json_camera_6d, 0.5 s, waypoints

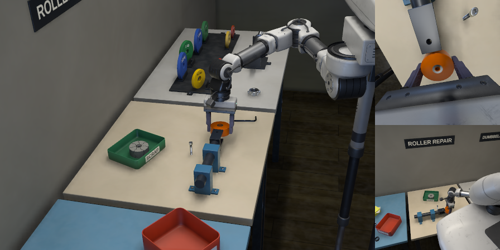R 117 14 1745, 2 90 43, -97 -9 23, 69. Base. Camera 984, -5 -86 -52
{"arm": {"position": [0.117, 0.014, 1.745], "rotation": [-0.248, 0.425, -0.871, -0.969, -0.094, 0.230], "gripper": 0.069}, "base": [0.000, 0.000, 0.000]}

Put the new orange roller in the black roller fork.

{"arm": {"position": [0.116, 0.019, 1.742], "rotation": [-0.248, 0.424, -0.871, -0.969, -0.094, 0.229], "gripper": 0.058}, "base": [0.000, 0.000, 0.000]}
